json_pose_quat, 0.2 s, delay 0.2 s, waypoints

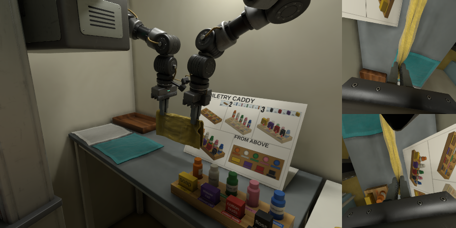R 409 -240 987, 13 15 -98, 96 -27 9, 7. L 459 -70 988, 13 14 -98, -96 27 -8, 7. Camera -291 -528 1219, 84 47 -27, 49 -87 -1
{"right": {"position": [0.409, -0.240, 0.987], "rotation": [0.019, -0.790, -0.605, -0.096], "gripper": 0.007}, "left": {"position": [0.459, -0.070, 0.988], "rotation": [0.094, -0.604, 0.791, 0.018], "gripper": 0.007}}

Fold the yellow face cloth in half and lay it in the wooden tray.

{"right": {"position": [0.425, -0.208, 0.987], "rotation": [0.019, -0.789, -0.606, -0.095], "gripper": 0.006}, "left": {"position": [0.462, -0.034, 0.988], "rotation": [0.094, -0.638, 0.764, 0.023], "gripper": 0.005}}
